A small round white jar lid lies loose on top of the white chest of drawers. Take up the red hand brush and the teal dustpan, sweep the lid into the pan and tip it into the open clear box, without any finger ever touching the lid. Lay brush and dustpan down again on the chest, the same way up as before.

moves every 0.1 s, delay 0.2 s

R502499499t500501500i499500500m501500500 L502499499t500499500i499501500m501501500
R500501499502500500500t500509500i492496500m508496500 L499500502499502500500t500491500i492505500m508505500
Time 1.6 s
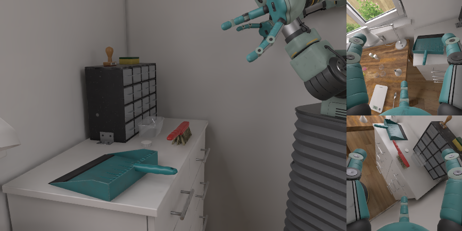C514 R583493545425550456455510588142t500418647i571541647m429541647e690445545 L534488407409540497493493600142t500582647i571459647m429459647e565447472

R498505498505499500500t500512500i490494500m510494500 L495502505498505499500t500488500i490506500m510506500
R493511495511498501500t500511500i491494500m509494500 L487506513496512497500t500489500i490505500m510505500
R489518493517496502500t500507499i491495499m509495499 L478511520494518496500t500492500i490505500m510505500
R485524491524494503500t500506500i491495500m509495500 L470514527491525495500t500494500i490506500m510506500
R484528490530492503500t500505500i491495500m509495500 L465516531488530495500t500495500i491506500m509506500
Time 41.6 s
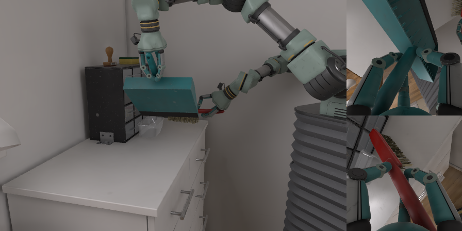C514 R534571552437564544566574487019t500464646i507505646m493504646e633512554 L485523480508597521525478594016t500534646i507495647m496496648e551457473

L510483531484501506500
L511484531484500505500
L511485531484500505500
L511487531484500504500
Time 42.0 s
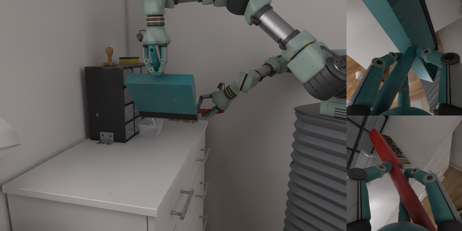C514 R534571552437564544566574487019t500464646i507505646m493504646e633512554 L486519488502600505528495596016t500534646i507495647m496496648e557459483

L511489532484500504500
L511491532485500504500t500489497i484510490m517512488
L511492532485500505500t500488497i483511489m518512487
L511493532485500504500t500488496i482511488m519513486
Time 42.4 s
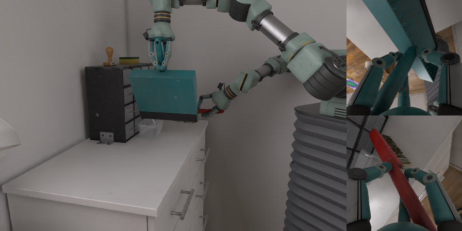C514 R534571552437564544566574487019t500464646i507505646m493504646e633512554 L489515498497599486527514595016t500534646i507495647m496496648e561463494

L511493530486500504500
L509495524489500503500
L508495517492500502500
L506497508
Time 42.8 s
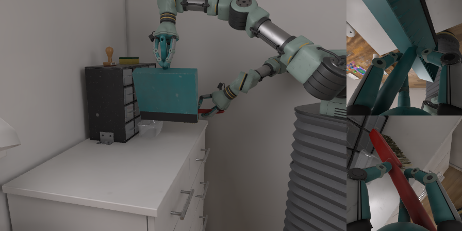C514 R534571552437564544566574487019t500464646i507505646m493504646e633512554 L492513508493595469526532591016t500535646i507495647m496496648e561470501

L505498503498500501500
L504498499
hold
hold
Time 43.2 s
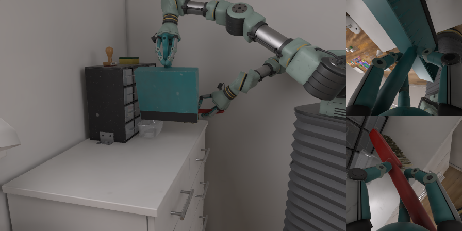C514 R534571552437564544566574487019t500464646i507505646m493504646e633512554 L493512513491592462526539588016t500535646i507496647m496497648e559474502

Ri487488490m514492491
hold
hold
hold
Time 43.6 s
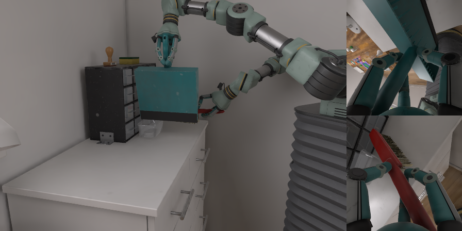C514 R534571552437564544566574487019t500464646i507505646m493505646e633512554 L493512513491592462525539588016t500535646i507496647m496497648e560474503

hold
L504499496
hold
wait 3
R501498500 L503499492502499500500e498497496
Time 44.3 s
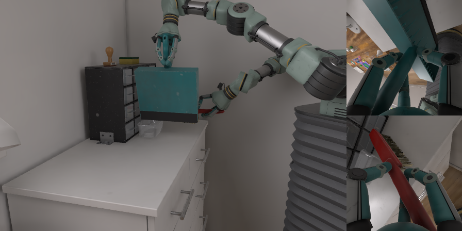C514 R534571552437564544566574487019t500464646i507505646m493505646e633512554 L493512513491592462525539588016t500535646i507496647m496497648e560473503

R501500502500501501500 L502499484505498499500m520511486e500491493
R500502503 L500499469510496498500e503481487
R499503505501502501500 L498500456515494497500e502476481
R498504505501502501500 L495502443518492496500e499473473
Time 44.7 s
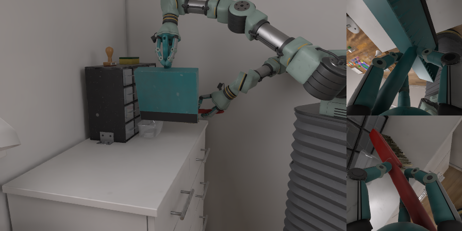C514 R534572553437564544566574486019t500464646i507505646m493505646e633512554 L493512510492593464525536590016t500535646i507496647m496496648e561472502

R498505506501502501500 L494504436520492496500e494473466
R498506507500502501500 L492507433521492497500e488475460
R498506507500502501500 L492510432522492498500e484479455
R499506506 L491514433522492498500e479483451
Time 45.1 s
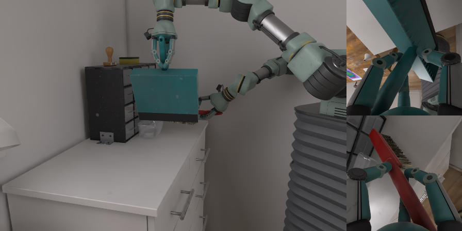C514 R533574555438564546565574485019t500464646i507505646m493505646e632514553 L491514493498599484518516597016t500535646i507495647m496496648e562462495

R500506504501501501500 L491517433522492498500e475488446
R501505503 L489521435522493499500e472492442
R501505501 L489525437522493499500e470498438
R502505500 L488528439522493500500e469504435
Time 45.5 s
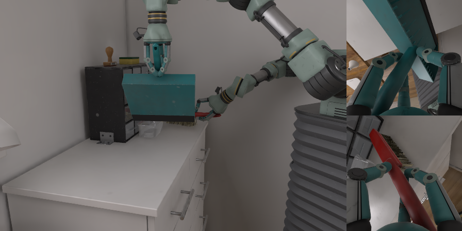C514 R532576557439564547565574484019t500464646i507505646m493505646e631517553 L487519472501600509509491599016t500535646i507495647m496496648e558455479

R502505499 L488531442523492500500e469510432
R502504499 L487535446523492501500e469516431
R502502500 L487539450523492501500e469523430
R502501500 L487544455522493502500e468533436
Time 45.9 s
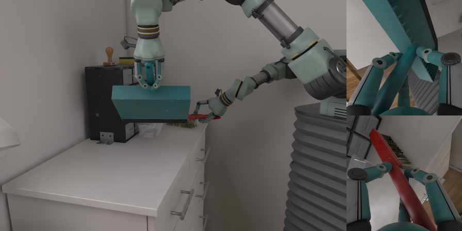C514 R531579557439563547565574484019t500464646i507505646m493505646e631518553 L482529452500594534501466594016t500534646i507495647m496496648e548455458

L487549458522493502500e468542442
L486553462521493503500t500488497m520512485e467551449
L486556465521493503500e468559453
L487558468520493503500e471564454
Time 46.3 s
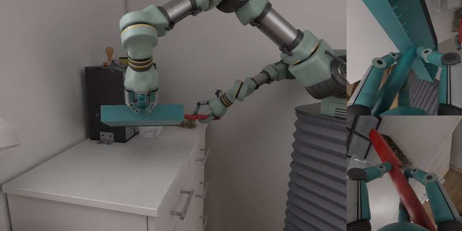C514 R532579557438563547565575485019t500464646i507504646m493504646e631519553 L477544438495583556494444583016t500534646i507495647m496496648e539463436

L488559470518494503500i483511488m518512486
Rt500513496i487490490m513492492 L488557473515494503500t500493499i488508493m513509491
L490554477512495503500t500496500i492506495m510507494
L493547484508496502500t500496499
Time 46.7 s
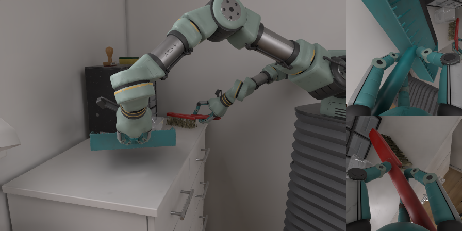C514 R531579557438563547565575484019t500464646i507504646m493504646e631519553 L472563428489569572490427568016t500534646i507495647m496496648e529482421

L496539490t500495499i490507494m511508493
L498528495502498501500t500494498i489508493m513510491
L500519498t500493498i488508492m514510490
L501510500t500492498i487509491m515511489
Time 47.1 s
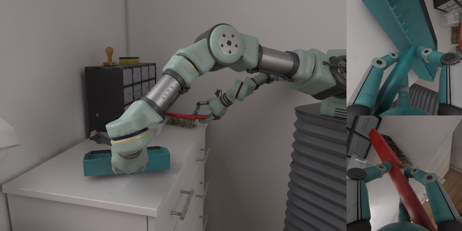C514 R531579557438563547565575484019t500464646i506504646m493504646e631519553 L469579423485562577489422561018t500535646i507494648m496495649e526500410

L502505500t500491498i486509491m516511489
Lt500489497i485509490m516511488
Lt500488497i484510489m517511488
Lt500490497i486509491m515510489
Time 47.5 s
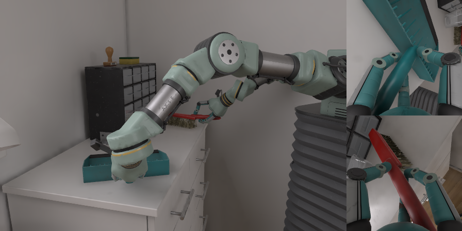C514 R532579557438563547564575484019t500464646i506504646m493504646e631519553 L468583422484562577489421561017t500535646i507495647m496497648e526505408

R501500499 Lt500495499i492505495m510507494
hold
hold
R501498500500500501500 L501498500500500500500t500493499i491506495m511507493
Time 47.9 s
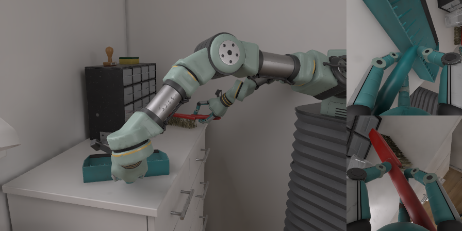C514 R532579557438563547564575484019t500464646i506504646m493504646e631519553 L468583422483562577489421561017t500536646i507496647m496497648e526505408

Li489506494m513508492
Lt500491498i488507493m514508491
Lt500491498i487508492m515509490
Lt500490498i486508491m516510489
Lt500489497i485509490m517511488
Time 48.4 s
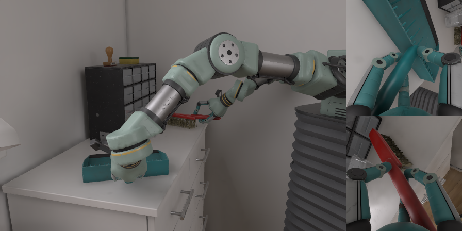C514 R531579557438563547564575484019t500464645i506505646m493504646e631519553 L468583423484562577489421561017t500536646i507495647m496497648e526505408

R502498499 L502497499
Lt500487497i484510489m518512487
Li484510488m518512486
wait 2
Lt500491498i489508492m513510490
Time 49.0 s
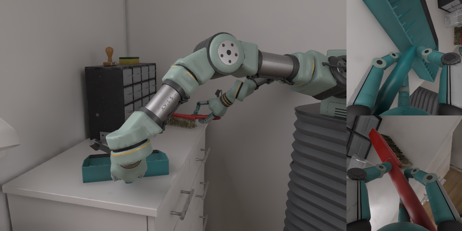C514 R531579557438563547564575484019t500464645i506505646m493504646e631519553 L468583422484562577489421561016t500535646i507496647m496497648e526505408

Lt500496499i495505495m507507494
hold
Lm507507494
Rt500506498i494494495m507496496 Li498504497m503505496
Rt500499500i499500500m501500500 Lt500498500i510497500m489497499
Rt500499500i501501500m499501500 Lt500502501i524489501m473489500
Rt500498500i502501500m498501500 Lt500503501i526487501m470486500
Rt500497500i503501499m497501499 L502499500i520489500
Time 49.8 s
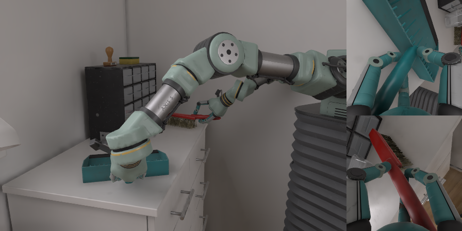C514 R531579557438563547564575484021t500463645i507506647m492505647e631519553 L468583422484562577489421561025t500536646i512493646m491494647e526505408

Rt500492500i511505499m489505499 Li509494499m490493499
Rt500488501i522512500m475514499 Li502498500
Rt500492501i522512501m478512500 Lm500499500
Rt500498501m486508501 Li499500500m501500500
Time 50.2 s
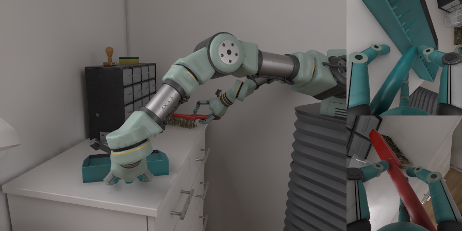C514 R532579557438563547564575484035t500457646i514509646m485508646e631519553 L468583422484562577489421561062t500538647i535481647m465481647e526505408

Rt500503500
Rt500505500 Li499500500m501500500
Rt500506500 Li499500500m501500500
Rt500506500 Lm501500500
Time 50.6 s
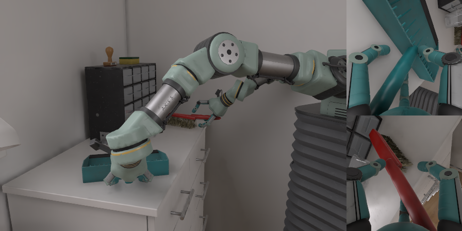C514 R532579557438563547564575484065t500454647i532519647m467519647e631519553 L468583422484562577489421561062t500538647i534481647m466481647e526505408

Rt500506500 Li499500500m501500500
hold
hold
R502496499500500499500t500492500i508504500m492505500 L503496499t500508500i507496500m493496500
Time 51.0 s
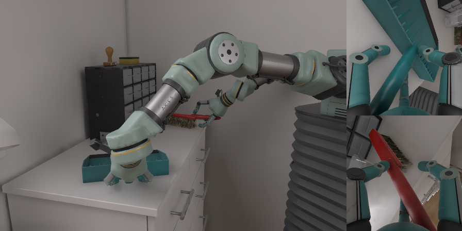C514 R532579557438563547564575484061t500461647i533519647m467519647e631519553 L468583422484562577489421561061t500538647i533481647m467481647e526505408

R504492498t500489500i509505500m491505500 L504493496500500500500t500510500i508495500m492495500
R507483497t500491500 L505485492i507496500
R510473495t500497500 L506474488
R513462494t500495500i506503500m494503500 L507463483t500506500i506497500m494497500
R516454492 L508454480e503483503
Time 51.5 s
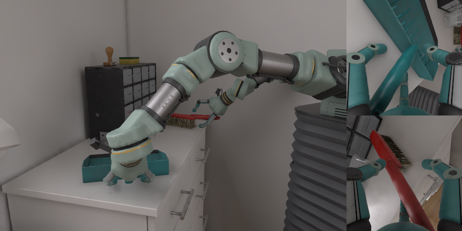C514 R532577556439563547565574484078t500452647i540523647m460523647e632517553 L469582421484562577489422561077t500547647i540477647m460477647e526504408

R516449488 L512450479e502481507
R515448483 L518449482e503476511
R512453479 L523454487e505472512
R509462479 L523462493e504475513
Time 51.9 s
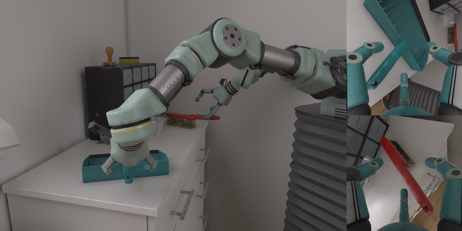C514 R536564554438563547565575484089t500448647i545526647m454526647e635507556 L471569415483562577489422561088t500553647i545474647m455474647e527497410

R506474484 L519474496e502484511
R503486490 L512485499
R502494495
hold
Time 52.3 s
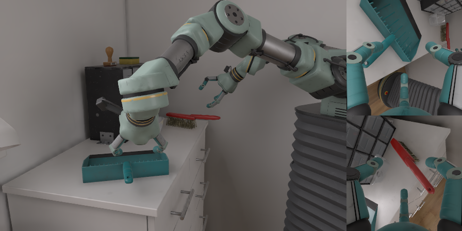C514 R539551548438563547565575484090t500447647i546526647m454526647e636497554 L477556412483562577489422561089t500553647i546474647m454474647e529487414

hold
hold
hold
hold
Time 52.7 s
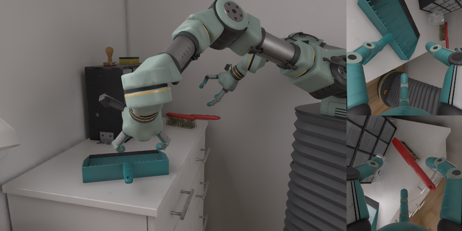C514 R539550547439563547565574484090t500447647i546526647m454526647e636495553 L478554412484562577489422561089t500553647i546474647m454474647e529486415

L501498500
L500498501
hold
L500498501
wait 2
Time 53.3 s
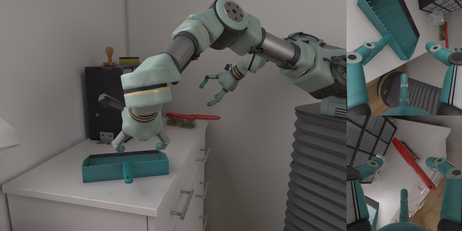C514 R539550547439563547565574484090t500447647i546526647m454526647e636495553 L478554412484562577489422561089t500553647i546474647m454474647e529486415

hold
hold
hold
hold
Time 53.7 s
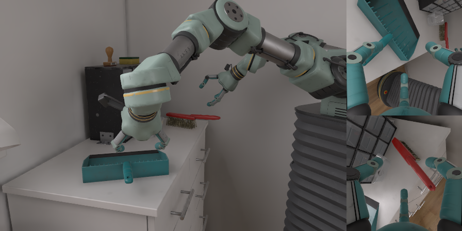C514 R539550547439563547565574484090t500447647i546526647m454526647e636495553 L478554412484562577489422561089t500553647i546474647m454474647e529486415

hold
hold
hold
hold
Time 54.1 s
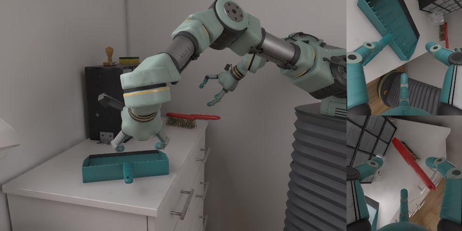C514 R539550547439563547565574484090t500447647i546526647m454526647e636495553 L478554412484562577489422561089t500553647i546474647m454474647e529486415

done
